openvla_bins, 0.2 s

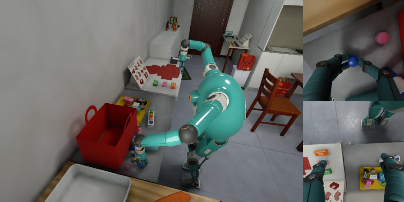R 281 -298 1497, -3 82 57, -24 55 -80, 126, tips 0 -75 146, 12 74 147, -12 74 147. L -75 425 1072, -3 82 57, -78 -37 50, 16, tips 0 18 145, 12 -16 146, -12 -15 146. Base. Camera 986, 3 -82 -57

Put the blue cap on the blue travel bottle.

128 128 128 128 128 128 255 128 128 128 128 128 128 128 128 128 126 115 124 128 115 118 3 128 128 128 128 129 128 128 129 128 128 128 128
